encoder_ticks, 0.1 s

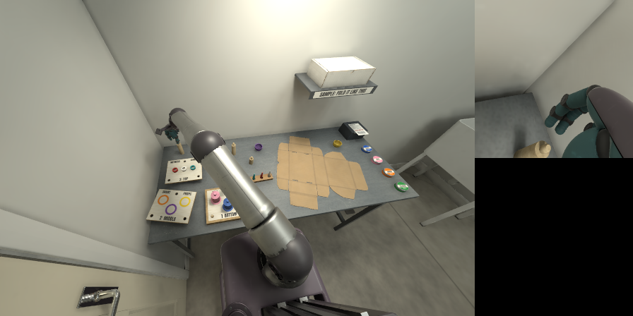R joints -31 69 -14 39 30 39 -28, 728 384 143, 0 0 -100, 76 65 0, 39, tips 15 20 125, 24 74 125, 6 74 126, -10 41 65, -21 39 60. Torso joints 726. Base. Camera 18 142 786, 62 -11 -78, -17 -98 0
1692,2828,1892,2488,2394,2494,1728,39,15,20,125,24,74,125,6,74,126,-10,41,65,-21,39,60,726,0,0,2048

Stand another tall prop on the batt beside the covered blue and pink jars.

1711,2887,1891,2414,2392,2506,1737,39,15,20,125,24,74,125,6,73,126,-10,41,65,-21,39,60,726,0,0,2048
